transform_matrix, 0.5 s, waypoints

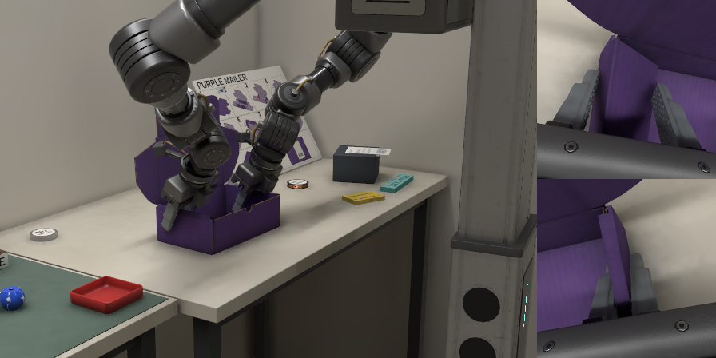R 461 -143 27, 48 -9 -87, -19 -98 0, 9. L 501 55 53, 49 -27 -83, -23 -96 17, 52. Base. Camera -333 1409 540, 41 -88 -25, -91 -42 0
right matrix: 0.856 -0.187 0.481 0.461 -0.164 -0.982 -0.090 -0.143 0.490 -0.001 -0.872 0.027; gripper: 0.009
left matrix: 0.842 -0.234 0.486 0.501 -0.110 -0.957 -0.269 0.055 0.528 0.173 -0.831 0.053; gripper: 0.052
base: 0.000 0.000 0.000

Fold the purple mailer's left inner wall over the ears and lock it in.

right matrix: 0.831 -0.193 0.522 0.463 -0.162 -0.981 -0.104 -0.143 0.532 0.002 -0.847 0.019; gripper: 0.005
left matrix: 0.840 -0.225 0.494 0.503 -0.132 -0.967 -0.216 0.054 0.526 0.117 -0.842 0.047
